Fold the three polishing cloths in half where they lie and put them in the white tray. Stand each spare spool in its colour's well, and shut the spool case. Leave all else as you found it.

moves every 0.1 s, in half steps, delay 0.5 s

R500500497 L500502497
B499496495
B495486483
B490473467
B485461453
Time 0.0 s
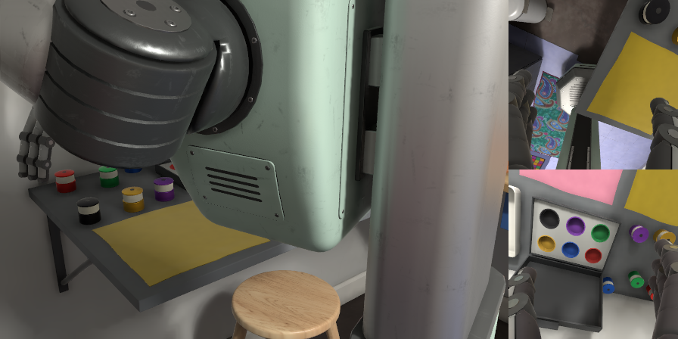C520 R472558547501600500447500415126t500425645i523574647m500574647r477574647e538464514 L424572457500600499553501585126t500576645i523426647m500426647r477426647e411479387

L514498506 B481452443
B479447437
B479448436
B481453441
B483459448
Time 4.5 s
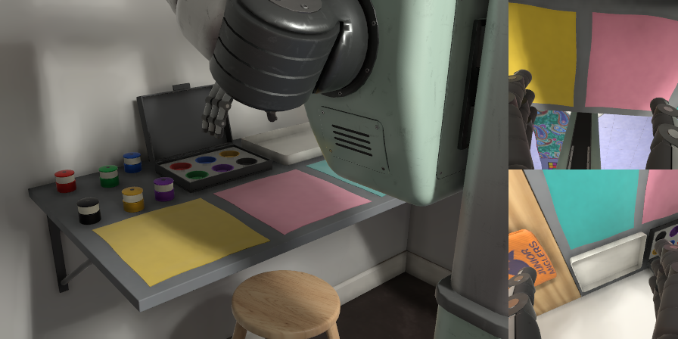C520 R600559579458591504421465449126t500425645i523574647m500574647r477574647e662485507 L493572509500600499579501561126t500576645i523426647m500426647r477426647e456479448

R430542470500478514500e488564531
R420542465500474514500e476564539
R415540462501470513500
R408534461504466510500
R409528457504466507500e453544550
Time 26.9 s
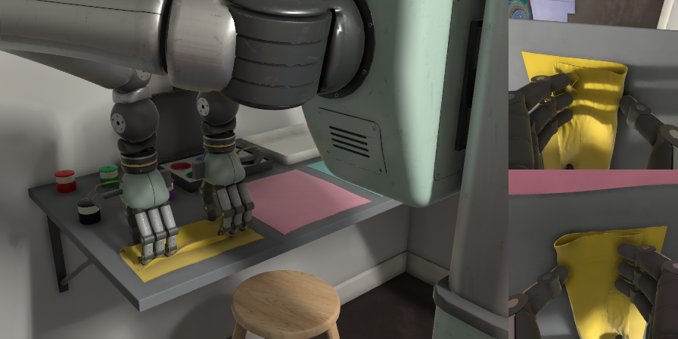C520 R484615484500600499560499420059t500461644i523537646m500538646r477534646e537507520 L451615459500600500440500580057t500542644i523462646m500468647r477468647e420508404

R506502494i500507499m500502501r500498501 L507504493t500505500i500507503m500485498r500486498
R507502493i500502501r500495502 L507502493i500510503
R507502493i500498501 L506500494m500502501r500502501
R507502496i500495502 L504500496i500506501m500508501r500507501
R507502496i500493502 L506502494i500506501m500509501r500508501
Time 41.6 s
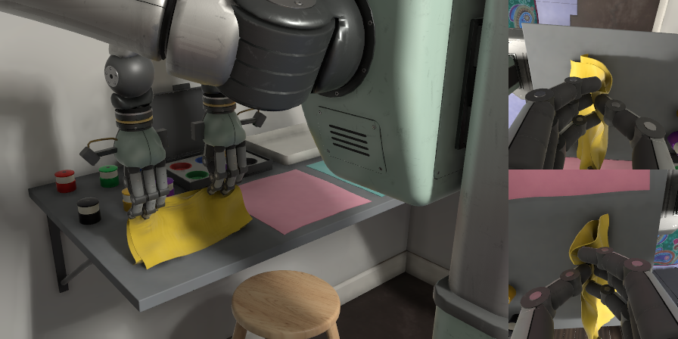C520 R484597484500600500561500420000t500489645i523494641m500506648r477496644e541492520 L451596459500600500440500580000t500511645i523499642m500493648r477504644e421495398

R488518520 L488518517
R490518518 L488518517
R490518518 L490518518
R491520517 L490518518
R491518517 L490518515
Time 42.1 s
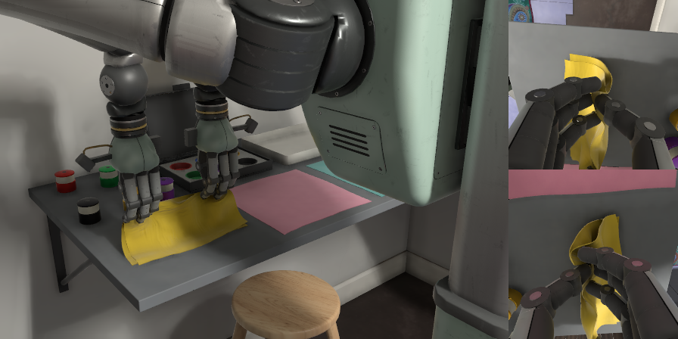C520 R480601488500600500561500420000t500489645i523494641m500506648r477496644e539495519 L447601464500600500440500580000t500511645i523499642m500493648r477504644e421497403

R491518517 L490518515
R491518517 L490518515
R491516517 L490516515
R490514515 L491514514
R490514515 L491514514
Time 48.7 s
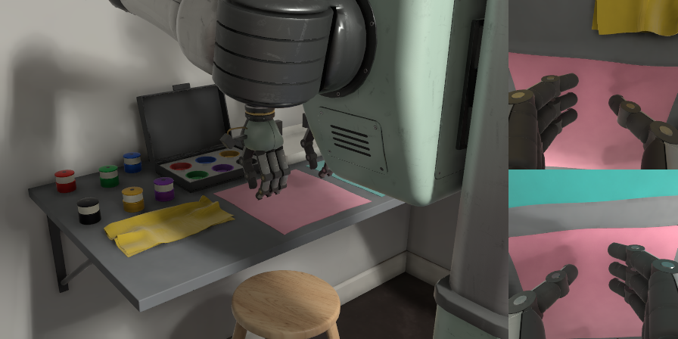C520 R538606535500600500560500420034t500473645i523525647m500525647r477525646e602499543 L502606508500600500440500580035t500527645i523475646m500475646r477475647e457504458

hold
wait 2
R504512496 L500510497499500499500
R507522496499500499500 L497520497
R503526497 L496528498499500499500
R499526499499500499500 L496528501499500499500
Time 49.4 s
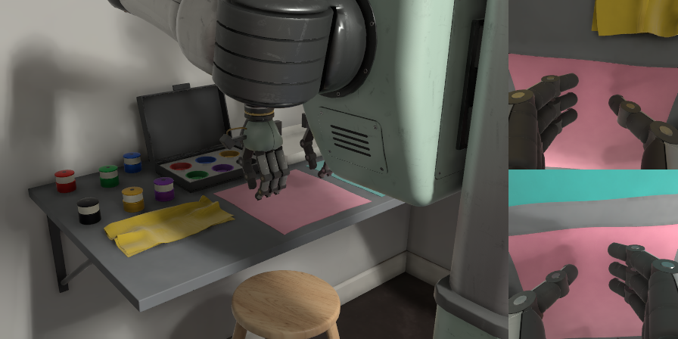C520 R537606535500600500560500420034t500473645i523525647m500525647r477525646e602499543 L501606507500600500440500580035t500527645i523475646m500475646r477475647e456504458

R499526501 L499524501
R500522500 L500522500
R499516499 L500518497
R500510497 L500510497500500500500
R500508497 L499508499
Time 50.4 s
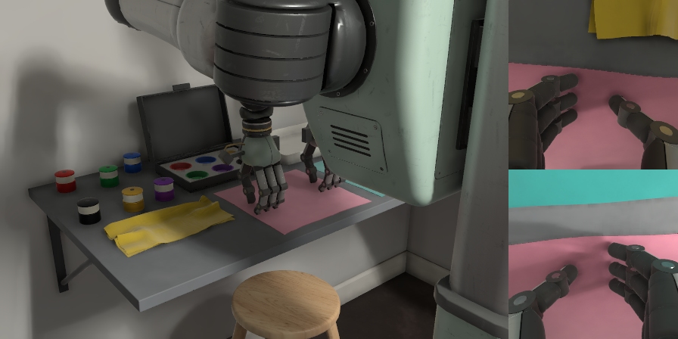C520 R538615535501600498560498420034t500473645i523525647m500525647r477525646e600504545 L501615508501600498440502580035t500527645i523475646m500475646r477475647e457510459

Rt500504500r500496500 Lr500505500
Rt500505500i500494499m500495500r500496500 Lt500499500i500505500m500504500r500505500
Rt500505500i500499499m500495500r500496500 Li500505500m500504501r500505500
R500506497500500500500t500505500m500495500r500496500 Li500505500m500504501r500505500
Rt500505500i500501500m500495500r500496500 Li500506500m500505500r500505500
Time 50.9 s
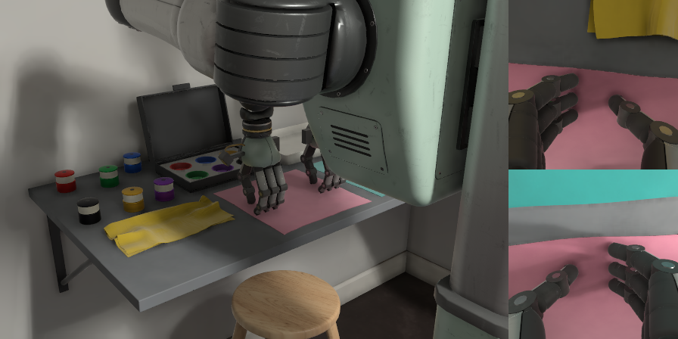C520 R538615535501600499560498420034t500474645i523525647m500525647r477524646e599505545 L501615508501600499440501580034t500526645i523475647m500475646r477475647e457510459

Rt500501500m500495500r500496500 L500506497m500506500r500505500
Rm500495500r500496500 Lt500499500i500502500m500506500r500505500
Rm500495500r500496500 Lm500506500r500505500
R502506496m500495500r500496500 Lm500506500r500505500
Rt500501500m500495500r500496500 Li500502499m500506500r500506500
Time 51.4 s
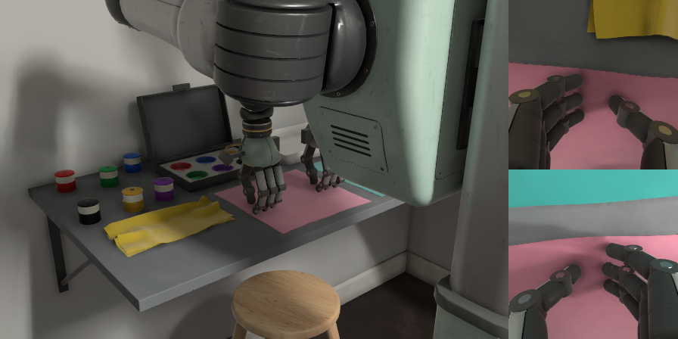C520 R537615535501600499560499420021t500478645i523523646m500517647r477518646e599505545 L501615508501600499440501580027t500526645i523480647m500481647r477484647e457510459

Rm500495500r500496500 Lm500506500r500506500
Rm500495500r500496500 Lm500506500r500506500
Rm500494500r500496500 Lr500506500
Rm500494499r500496500 Lt500494498i500504499m500505498r500503498
Rr500495500 Lt500484495i500508497m500509495r500506496
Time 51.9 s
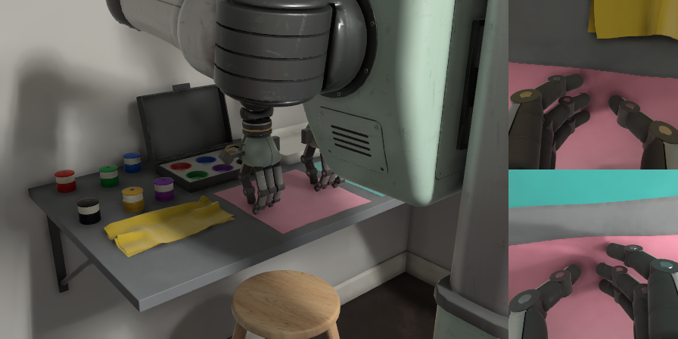C520 R538615535500600499560499420015t500477645i523523646m500510647r477513646e599505545 L501615508501600498440502580020t500527645i523481648m500489647r477490647e457510459

R500502497t500503499i500496500m500515499r500512500 L497504500i500507498m500507496r500503497
R500496494t500499499i500500501m500522500r500514500 L500494500t500497499i500497500m500494500r500490501
R499492493500500500500t500495500i500504500m500518500r500515500 L503488500503500500500t500511502i500487501m500480502r500481502
R497492497501500501500t500491500i500508500m500516500r500516500 L501490499t500516503i500483502m500475502r500476502
R497496500t500493500 L499496499501500501500m500480501
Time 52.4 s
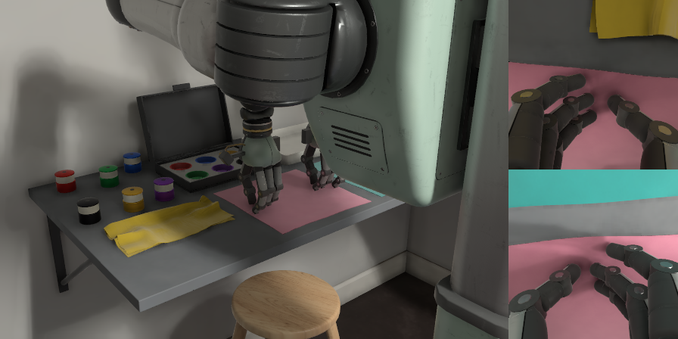C520 R538615535501600499560499420009t500477645i523523646m500504647r477507646e599505545 L501615508501600498440502580014t500525645i523483647m500493648r477499647e457510459

R497498500501500501500r500507500 L497500500501500501500r500486501
R497500500
L499502499r500495500
R499502499 L499500499m500499500
hold
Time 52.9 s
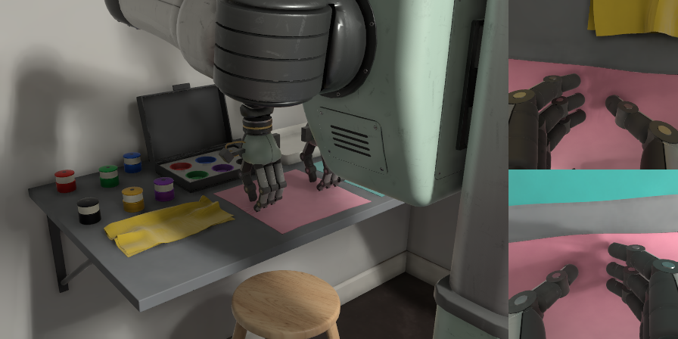C520 R537614535500600499560499420031t500474645i523525647m500522646r477522647e600504544 L501614508501600499440501580022t500523644i523477646m500483646r477485646e457509459

hold
L500504497
R500504497
R500506497 L500506497
R499508499 L499508499
R499510499 L499510499
R500508497 L500510497
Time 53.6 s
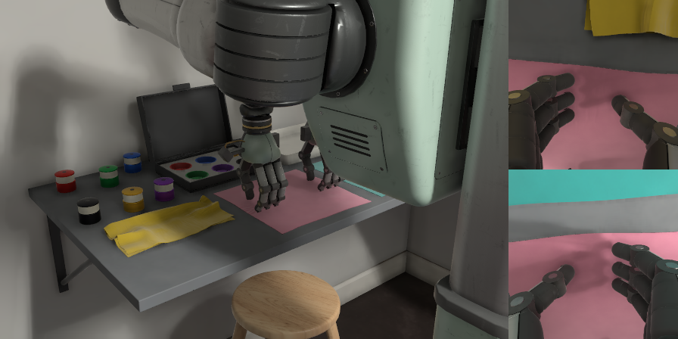C520 R537614535500600499560500420042t500470645i523529647m500529646r477529647e600504544 L500614509500600500440500580041t500530645i523471647m500471647r477471646e457509459

hold
hold
Rt500501500i500499500m500499500r500499500 Lt500499500i500501500m500501500r500501500
R502504496t500505500i500496500m500496500r500495500e504508502 L502504496t500496500i500505500m500505500r500505500
R503504494e504514502 L503504494
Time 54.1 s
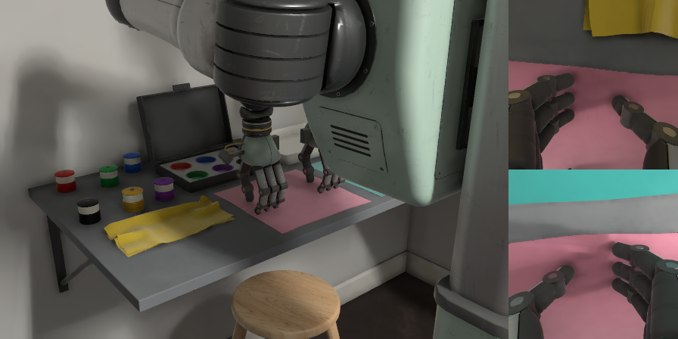C520 R537615535500600499560500420042t500470645i523529647m500529646r477529647e599505545 L500615509500600500440500580041t500530645i523471647m500471647r477471646e457510459

R504504493t500505500i500496500m500496500r500495500e507514502 L504504493t500496500m500505500r500505500
R504504493t500505500i500496500m500496500r500495500e503510500 L504504493t500496500i500505500m500505500r500505500
R504504493t500505500i500496500m500496500r500495500 L504504493t500495500m500505500r500505500
R504504493t500505500i500496500m500496500r500495500 L504504493i500504500m500505500r500505500
R504504493t500505500m500496500r500495500 L504504493t500495500i500504500m500505500r500505500
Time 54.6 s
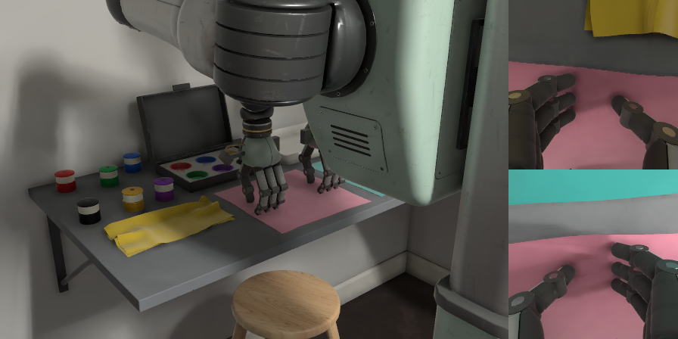C520 R537616535500600499560499420038t500472645i523527646m500527646r477527647e599506545 L501615509500600500440501580038t500529645i523473646m500474647r477474646e457510459

R504504493t500505500i500496501m500496501r500495500 L503506492t500495500i500504500m500505500r500505500
R506504492t500506500m500496501r500495500 L504506490t500495500i500504500m500505500r500505500
R506506492t500506499i500496500m500495500r500495500 L504506490500500500500t500499500i500504500m500506500r500505500
R506506492t500507499i500495500m500494500r500495500 L506506489i500505500m500506499r500505500
R507506490t500502499i500495500m500494500r500495500 L506506489t500499499i500505500m500506499r500505500
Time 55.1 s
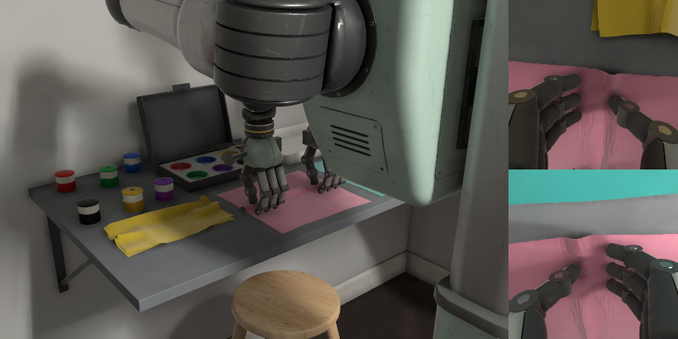C520 R538616534500600499560500420027t500477645i523522646m500521646r477521647e601507545 L501615507500600500440500580028t500525645i523478646m500480647r477481646e457510459

R507506490i500495500m500494500r500495500 L504506490i500504500m500506500r500505500
R506506492i500495500m500494499r500495500 L504506490i500505500m500505500r500505500
R506506492i500495500m500494499r500495500 L504506490t500498499m500505500r500505500
Rt500502499i500495500m500494500r500495500 Li500504501m500506500r500505500
Ri500495500m500495500r500495500 Li500504501m500505500r500505500
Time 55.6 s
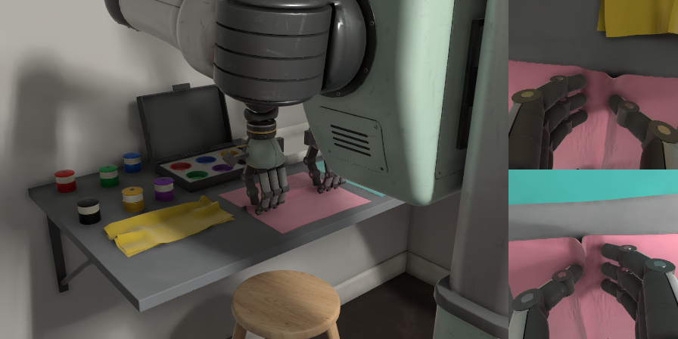C520 R539615533499600500560500420019t500479646i523517646m500516647r477515647e602507545 L502615506500600501440499580023t500526646i523483646m500485647r477487647e457510459

Rt500502500i500495500m500495500r500494500 Lt500499500i500505500m500506500r500505500
Rt500501500i500495500m500494500r500494500 Li500506500m500506500r500504500
Ri500494500m500494500r500494500 Li500506500m500506499
Ri500494499r500495499 Li500506500m500502499
Rt500502499i500498499m500498499r500497498 Lt500494499i500504498m500505498r500503499
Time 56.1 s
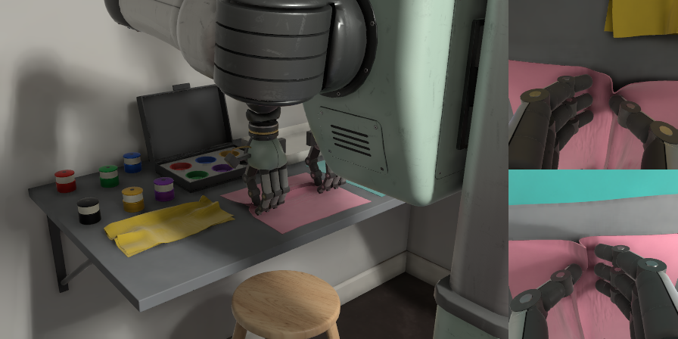C520 R540615531500600500560500420012t500478645i523510647m500508647r477508647e603508545 L503615505500600500440500580017t500527645i523491647m500492647r477495647e457510459

Rt500512496i500493497m500494497r500494497 Lt500485495i500509495m500508496r500508496
Rt500520492i500489495m500490495r500491495 Lt500477491i500513493m500513494r500511494
Rt500524489i500485493m500488493r500489494 Lt500478491i500512495m500513494r500510495
Lm500513494
Ri500494498
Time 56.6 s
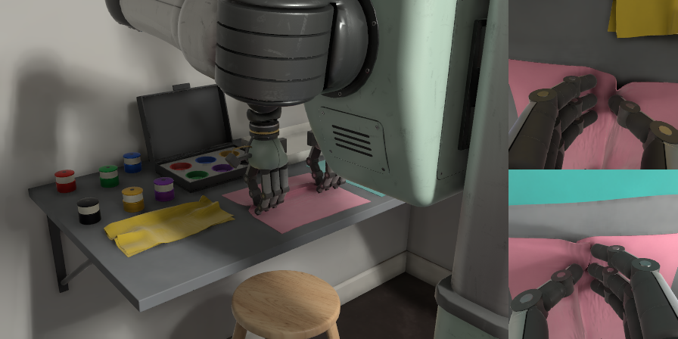C520 R540615531500600499560500420005t500479645i523507648m500502647r477502648e603508545 L504615504500600500440500580012t500526645i523494648m500497647r477500647e457510459

Rm500485493r500497499 Li500503499
hold
Rt500514494m500484493
Rt500511495r500498499 Lt500488495
hold
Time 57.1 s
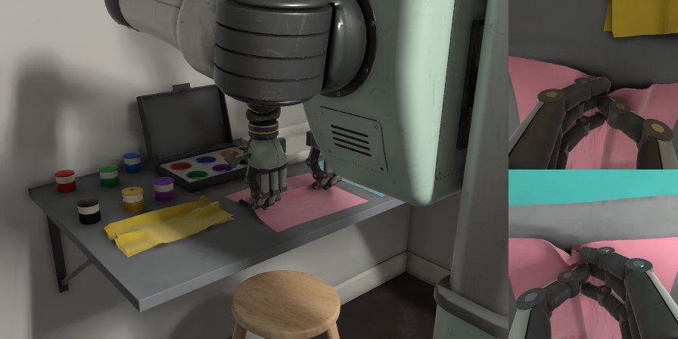C520 R540615532500600500560500420000t500488642i523494641m500503647r477491641e603508545 L503615505500600500440500580000t500512641i523508641m500500646r477509643e457510459

Ri500499499
Lt500488494
Rt500511495i500499500
R503506494 L500506494
R503502494 L500504494
R503498494 L500500494
R503494494 L502494493r500501499
R503490494t500511494i500499499 L502490493t500489495
R503484494t500510495 L503484492i500501500
R503480492i500499500 L503480492
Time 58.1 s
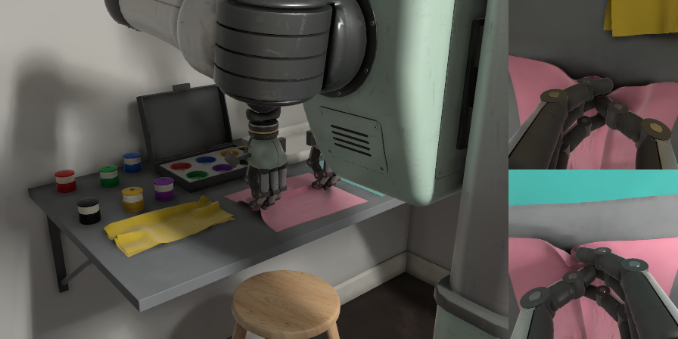C520 R540615532499600500560500420000t500494640i523491641m500503648r477490641e603508545 L503615505500600500440500580000t500511641i523511641m500500646r477510642e457510459

R504480490 L504480490e499476496
R506480489m500482491 L506480489t500490495e499478496
R504480490t500510495i500499500 L506482492i500496500m500511493r500496500
R503484492i500502500m500486492r500504501 L504486493
R503494494 Lt500493497i500495501m500510494r500495501
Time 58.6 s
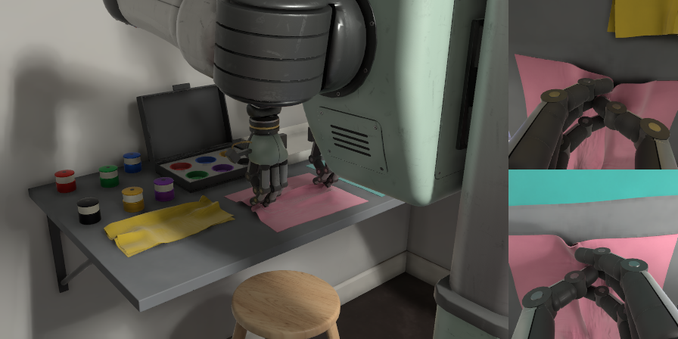C520 R540612531500600500560500420000t500497639i523491640m500505649r477489641e604506545 L504612504500600500440500580000t500508640i523511641m500498647r477512641e456508458

Rt500507497i500503501m500487492r500504501 L499498496t500500499i500494503m500506496r500494503
Rt500500499i500505503m500491495r500506503 Lt500507502i500492504m500503498r500492504
Rt500494503i500508504m500494497r500508504 L500502497t500509505i500490505m500498500r500490505
Rt500489504i500509504m500497498r500509504 Lt500506505m500498501
Rt500490503 Lt500502503i500493502m500496501r500492502
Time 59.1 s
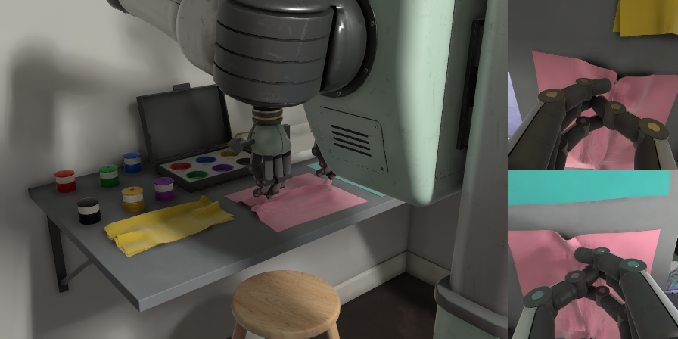C520 R542607529500600500560500420000t500497639i523491641m500506649r477490641e606504544 L505607502500600500440500580000t500507640i523508640m500497647r477509641e456504458

R499500493t500491503i500507502m500501499r500506502 L500500503t500503501i500487501m500489500r500487501
R497498489t500488502i500514502m500511501r500514502 L500500508t500505500i500485500m500486500r500486500
R494500494t500484502i500520501m500519501r500522501 L498500510t500509500i500485500m500486500r500485500
R491500503t500485501i500516500m500515500r500517500 L493500510t500510500i500487500m500487500r500486500
R491502508i500515500m500514500r500514500 L490502510t500509500i500489500m500490500r500489500
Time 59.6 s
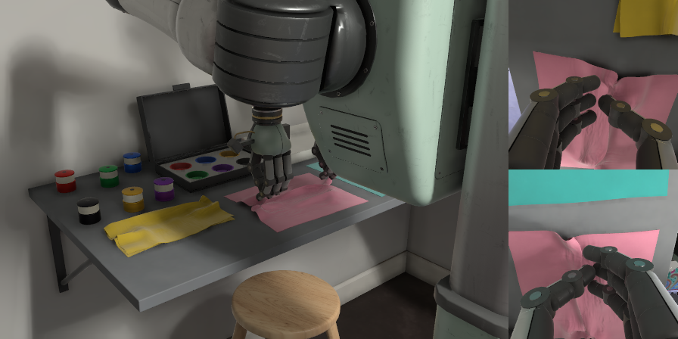C520 R542607529500600499560500420000t500492642i523500645m500506648r477500645e606504544 L505607502500600500440500580002t500515644i523497646m500495647r477498646e456504457

R491506508t500495500m500508499r500508500 L491506508
R491510508 L493510507
R493512507m500501499 L493514507
R496516504 L496516504
R499518501 L499518501
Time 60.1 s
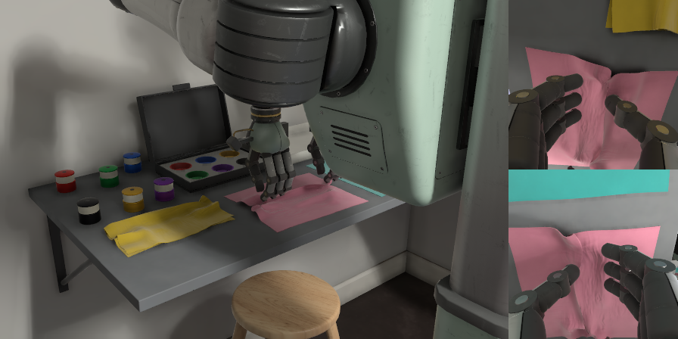C520 R541607529500600499560500420030t500474644i523520647m500521647r477521647e605503544 L504607505500600500440500580029t500524645i523478646m500478647r477478646e457504458

R500518500t500501500 L500518500
R499518499 L499518499
R500518497 L500518497
R500518497 L500518497
R499516499 L500516497
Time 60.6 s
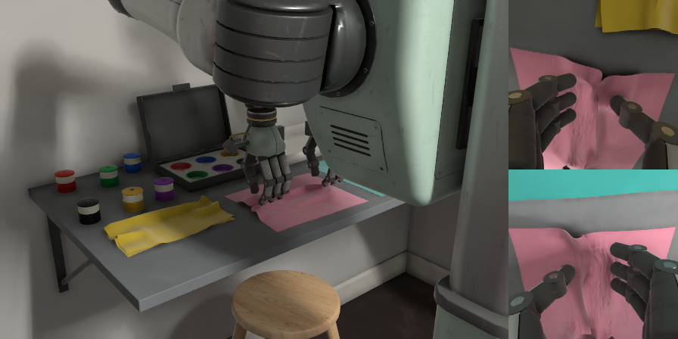C520 R539610531500600499560500420039t500471644i523527647m500527646r477527647e603505544 L503610507500600500440500580037t500528645i523473646m500473647r477473646e457506459

R500512497 L499512499
R500506497 L499508499
R500504497
hold
Li500500501
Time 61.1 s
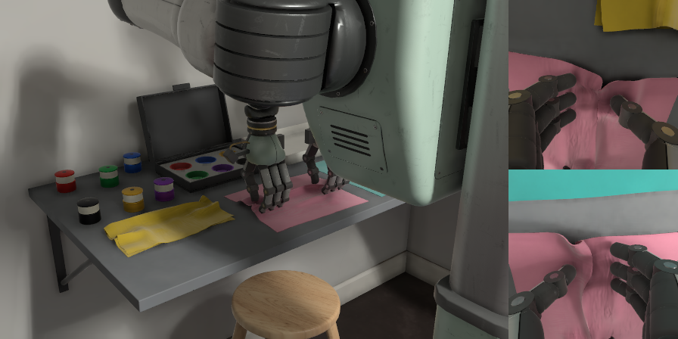C520 R539615531500600499560500420038t500471644i523527647m500527646r477527647e602508545 L503614508500600500440500580038t500528645i523473646m500473647r477473646e458509460

Rt500499500r500499500
Rt500503500i500496500m500497500r500496500 Lt500497500i500503500m500504500r500503500
Rt500504500i500495500m500495500r500495500 Lt500496500i500505500m500505500r500505500
Rr500495500 Lm500505500
Rt500504500i500495500m500495500r500494499 Lt500496500i500505500m500505500r500505500
Rt500504501i500495500m500495500r500494500 Lt500496500i500505500m500505500r500504500
Rt500504501i500499500m500495500r500494500 Lt500496500m500505500r500504500
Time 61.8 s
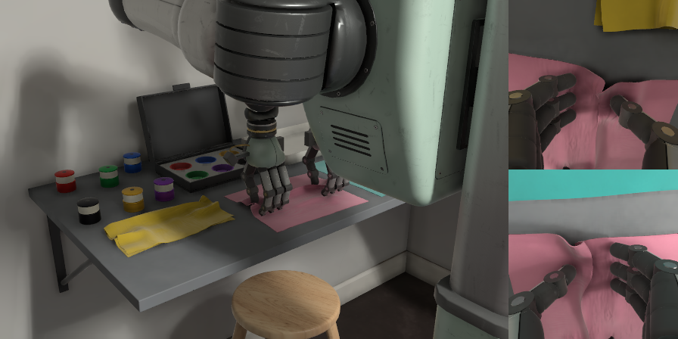C520 R539615531500600499560499420038t500471644i523527647m500527646r477527647e602508545 L503615508500600500440500580038t500528645i523473646m500473647r477473646e458510460

Rt500504500m500495500r500495500 Lt500496500i500501500m500505500r500504500
Rt500505500m500495500r500494500 Lt500496501m500505500r500504501
Rt500506500i500499500m500495500r500494500 Lt500496501m500505500r500504501
Rm500495500r500495500 Lt500496500m500505500r500505500
Rt500506500m500495500r500494500 Lt500495500i500501500m500505500r500507500
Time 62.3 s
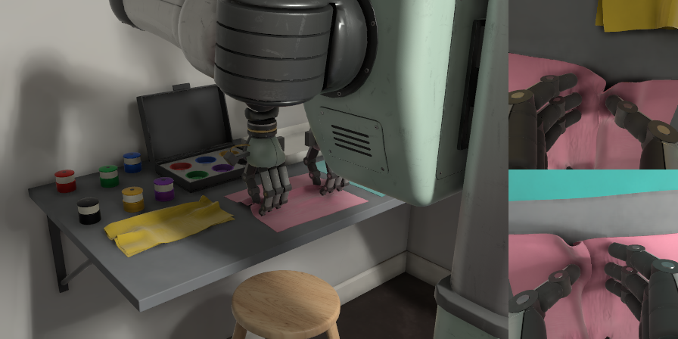C520 R539615531500600499560499420025t500477645i523525647m500519646r477520647e602508545 L503615508500600499440500580025t500523644i523474647m500480647r477480646e458510460

Rt500507499m500495500r500494499 Lt500494500m500506500r500507499
Rt500507499m500495500r500494500 Lm500506500r500502499
Rt500507499m500495500r500495500 Lt500495500m500506500
Rt500506500i500499500m500495500r500495500 Lt500494500m500502500
Rt500505500m500495500r500494500 Lt500494500m500501499
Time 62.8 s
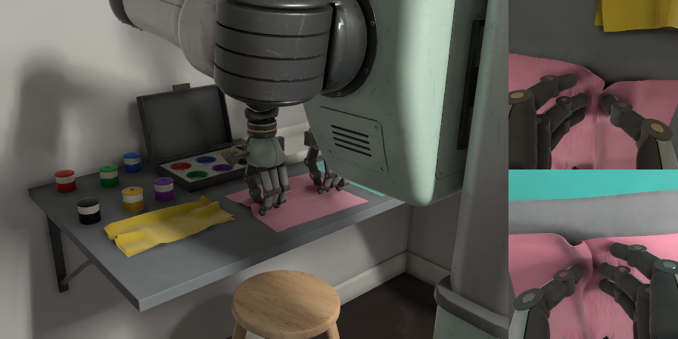C520 R539615531500600500560500420014t500481646i523527647m500512647r477512647e602508545 L503615508500600500440501580013t500517645i523474647m500487647r477484647e458510460

Rt500501500m500494500 Lt500494500
Rt500507497i500496499m500495498r500497499 Lt500493499
Rt500517492i500490498m500489495r500493496 Lt500494497i500503499m500505498r500503499
Rt500524487i500486496m500485493r500490494 Lt500485492i500509498m500511496r500508497
Rt500524487m500484493r500491495 Lt500478487i500513497m500516494r500512496
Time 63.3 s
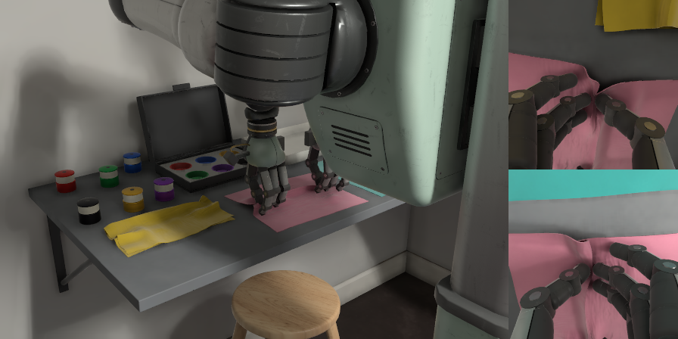C520 R539615531500600500560500420002t500488646i523527647m500507647r477504647e602508545 L503615508500600500440500580003t500511646i523474647m500490648r477487647e458510460

Ri500493498m500483492 Lt500477486i500512497m500517493r500511496
Rm500482492
Rr500495498 Lm500519493
Rm500481492 Lt500482489r500505498
Rm500480491
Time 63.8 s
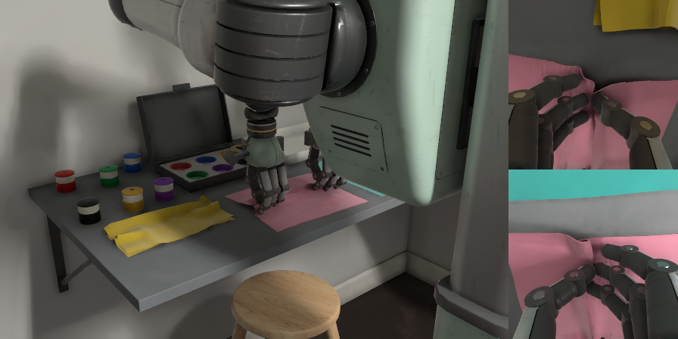C520 R539615531500600500560500420000t500496642i523515644m500508648r477495643e602508545 L503615508500600500440500580000t500506644i523479646m500488647r477491645e458510460

Ri500499500 L499506496t500485491
Rt500516491r500495497 Lm500521492
Li500501500r500503499
hold
hold
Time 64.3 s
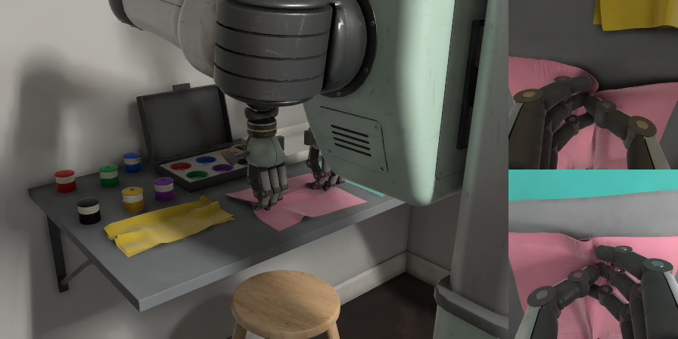C520 R538615532499600500560500420000t500499641i523511643m500509649r477493643e602508545 L503615508500600500440500580000t500497640i523489643m500486648r477497643e458510460

Rm500479491
Lt500488493r500503498
hold
Ri500499500 Li500501500m500522491
Lr500503499
hold
Rt500516491
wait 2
Rt500514491i500501500m500482492r500499499 Lt500489493m500521491
Rt500500498i500509502m500494496r500513504 Lt500504501i500491502m500508496r500491503
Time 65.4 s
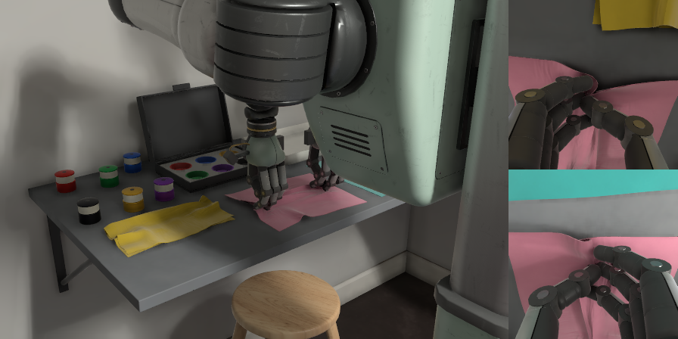C520 R538615532499600500560500420000t500500642i523509643m500510649r477491642e602508545 L503615508500600500440500580000t500495639i523491643m500486649r477499643e458509460

Rt500479504i500522504m500516500r500535507 L499508496499500499500t500531507i500479504m500486499r500473505
R503508494499500499500t500459504i500529504m500528499r500547505 Lt500544506i500471503m500474498r500466504
Ri500525502m500529500r500535502 L499508496t500542505i500478502m500476499r500467501
Rt500472501i500518500m500527499r500525500 Lt500534499i500481500m500477499
Rt500481499i500513499m500527497r500521498 Lt500531497i500485499m500482498r500487499
Rt500489499i500510499m500522496r500517498 Lt500519497i500486499m500491499r500495499
Rt500495500m500516497r500514498 Lt500514498i500487500m500498500r500498500
Rt500499499 Lt500510499i500489500m500503500
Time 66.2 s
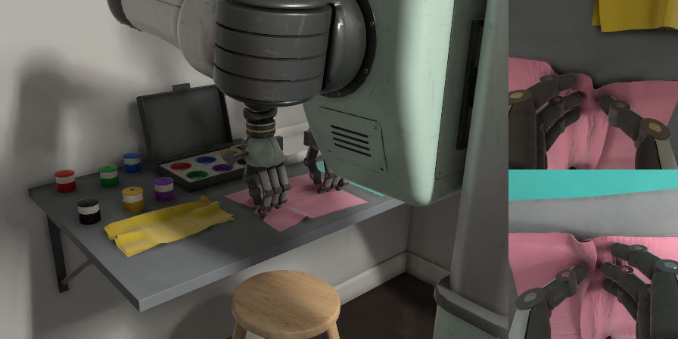C520 R538615532500600499560500420027t500477645i523531647m500522647r477523647e602508545 L502615508501600500440501580030t500521645i523470646m500473647r477473647e458510460

Rt500503500i500498501m500498502r500499501 Lt500507500
Rt500509499i500493500m500490502r500492501 Lm500502500
Rt500514499i500489500m500486502r500488501 Lt500497502i500501501r500502500
Rt500515498i500490500m500487501r500489500 Lt500489502i500506501m500503501r500504500
Rt500510499i500491500m500491500r500492500 Lt500484500i500509500m500506500r500507499
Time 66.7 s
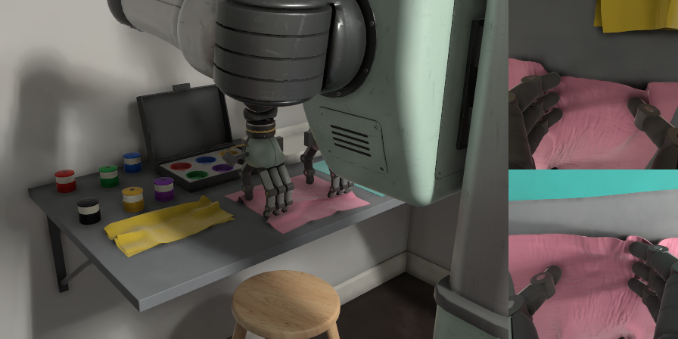C520 R539616531500600499560499420078t500455645i523547646m500551644r477548646e602508545 L502615508501600499440501580076t500548643i523457646m500454646r477457646e458510460

Ri500492500m500493500r500493500 L500504497500500500500t500484499i500510500m500506500r500507500
Rt500492501i500497500m500499500r500499500 Lt500490499i500511500m500506500
Rt500488501i500501500m500504500r500504500 Li500510500m500505500r500505500
Rt500486501i500505500m500507500r500508500 Li500510500m500504500
Rt500489501i500505501r500509501 Lt500500501r500503500
